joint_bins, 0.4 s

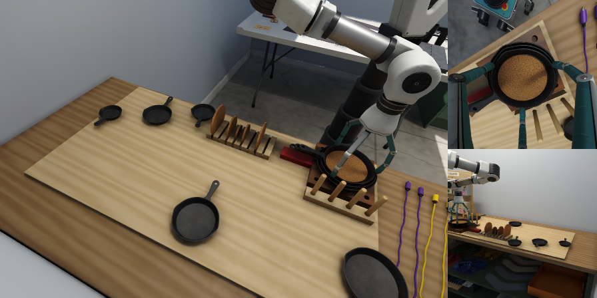R joints 45 77 -77 134 61 -76 65, 362 -327 80, 0 0 -100, 100 -8 0, 147, tips 0 -78 200, 71 40 200, -69 41 200. Torso joints 485. Base. Camera 715 -824 596, -66 18 -73, 20 98 6

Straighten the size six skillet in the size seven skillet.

127 129 128 129 126 130 130 213 128 121 127 138 132 126 118 134 126 128 128 128 128
